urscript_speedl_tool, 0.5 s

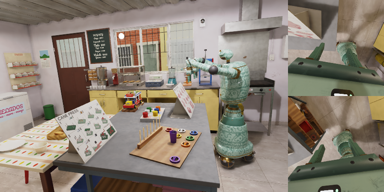R 658 297 2293, 1 100 -1, 55 0 84, 76. L 497 289 1973, -1 100 1, 44 -1 90, 72. Base. Camera 1413, -1 21 98, 100 7 0

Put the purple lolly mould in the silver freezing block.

speedl(in_tool([0.000, 0.001, 0.000, 0.00, 0.00, 0.00]), a=5) # right
rq_move(79) # right
speedl(in_tool([0.000, 0.000, 0.000, 0.00, 0.00, 0.00]), a=5) # left
rq_move(88) # left
set_base([0.027, 0.088, 0.027])
